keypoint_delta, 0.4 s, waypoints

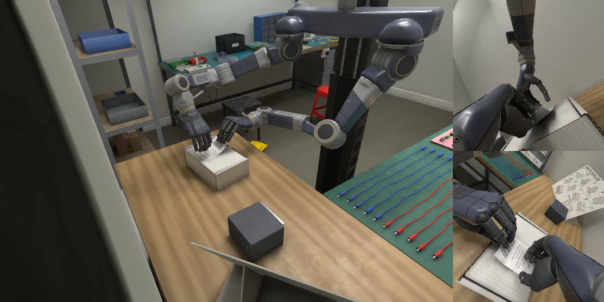R -130 520 879, -5 98 18, 59 18 -79, 26, tips 15 26 124, 21 67 125, 4 67 125, -13 68 122, -28 70 109. L -64 520 906, -64 56 -53, 43 83 36, 0, tips 16 -35 123, 21 -47 124, 4 -46 125, -13 -47 122, -28 -49 109. Base. Camera 637, -4 54 84, 100 7 0

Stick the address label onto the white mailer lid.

R500500499500501499500500499t500501499i500500500m500501500r500501500l500500500 L500500501t501492498i499505498m500503498r500500500l500500500 B500500500
